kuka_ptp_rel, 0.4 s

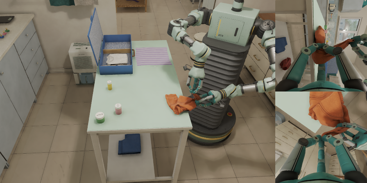R joints 96 13 -97 76 -125 88 90, 641 -21 992, 33 7 -94, -62 77 -16, 0, tips 0 -7 147, 6 7 148, -6 5 147. L joints 64 34 -108 98 -41 -43 -15, 597 14 879, 75 -65 -14, 42 29 86, 0, tips 0 6 148, 5 -2 148, -6 -1 149. Torso joints 376. Base. Camera 1645 231 1855, -63 -40 -66, -53 84 -1

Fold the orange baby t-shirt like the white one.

R: PTP_REL {A1 -1.09, A2 0.18, A3 -0.12, A4 -1.48, A5 -0.08, A6 -1.14, A7 -1.01}
R: GRIP(45.8)
L: PTP_REL {A1 -1.71, A2 0.02, A3 1.31, A4 -1.06, A5 -4.09, A6 -0.37, A7 2.79}
L: GRIP(55.6)
